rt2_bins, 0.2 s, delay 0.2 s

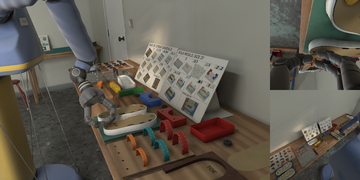R 575 -512 41, 44 -54 -72, 85 51 13, 5, tips 0 -17 159, 15 13 161, -15 9 159. Base. Camera 672 -1404 474, 3 95 -32, 99 -7 -9

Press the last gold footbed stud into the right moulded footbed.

0 128 128 128 128 128 128 255 128 128 128 128 128 128 128 128 128 128 128 128
